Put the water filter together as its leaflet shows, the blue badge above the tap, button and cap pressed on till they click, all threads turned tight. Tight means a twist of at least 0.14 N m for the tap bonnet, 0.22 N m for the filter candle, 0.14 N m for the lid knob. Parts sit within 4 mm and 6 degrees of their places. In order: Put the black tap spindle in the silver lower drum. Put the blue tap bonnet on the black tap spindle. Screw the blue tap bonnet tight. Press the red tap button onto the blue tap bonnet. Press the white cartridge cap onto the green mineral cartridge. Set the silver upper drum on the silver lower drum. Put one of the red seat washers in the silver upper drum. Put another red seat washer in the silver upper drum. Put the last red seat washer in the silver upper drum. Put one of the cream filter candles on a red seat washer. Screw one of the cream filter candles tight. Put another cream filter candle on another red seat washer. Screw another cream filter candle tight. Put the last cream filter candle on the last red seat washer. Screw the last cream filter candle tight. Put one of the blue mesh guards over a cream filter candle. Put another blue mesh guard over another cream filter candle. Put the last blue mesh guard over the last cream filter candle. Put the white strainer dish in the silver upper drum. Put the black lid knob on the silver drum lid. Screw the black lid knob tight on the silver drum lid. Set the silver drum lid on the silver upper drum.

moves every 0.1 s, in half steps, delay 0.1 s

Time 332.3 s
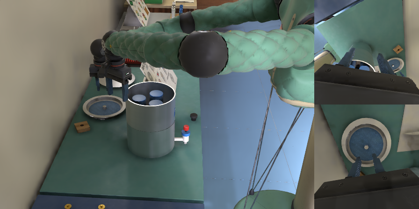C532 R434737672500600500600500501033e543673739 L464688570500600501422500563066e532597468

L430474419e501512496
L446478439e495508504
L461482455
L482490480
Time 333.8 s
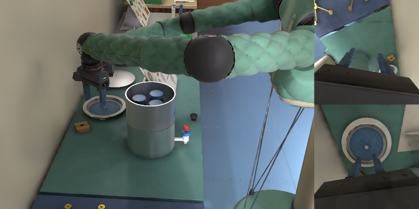C532 R434737672500600500600500501033e543673738 L446683551500600500422500563066e535598464

R502496501
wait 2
Re482480489
Re475454495
Re474442495
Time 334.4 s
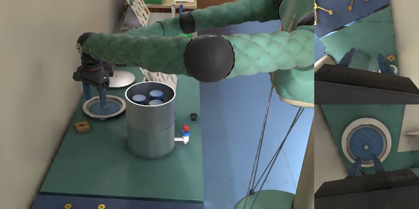C532 R434737672500600500600500502033e543671739 L446683551500600500422500563066e535598464

Re472442492
Re474444489
Re473446485
Re474444483
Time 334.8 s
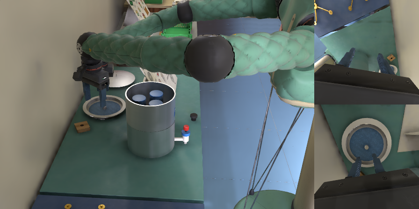C532 R434737672500600500600500501033e539658741 L446683551500600500422500563066e535598464

Re472448477
Re474448475
Re472450471
R502496501e474452470
